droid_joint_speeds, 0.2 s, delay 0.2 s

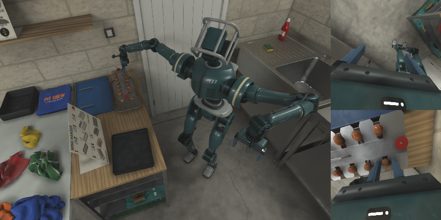R joints 57 104 -90 44 -53 64 -38, 155 -824 978, 19 -10 -98, -49 -87 0, 31. L joints -1 111 16 110 115 -95 24, 352 411 1171, 0 0 -100, 0 -100 0, 110. Torso joints 450. Base. Camera 932 482 1998, -47 -49 -73, -67 74 -6

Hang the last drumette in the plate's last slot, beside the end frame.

[0.05, 0.28, 0.39, 0.25, -0.31, 0.24, 0.15, 0.45, -0.02, 0.01, 0.01, 0.00, 0.01, 0.01, 0.00, 0.00, 0.000, 0.000, 0.000, 0.00]
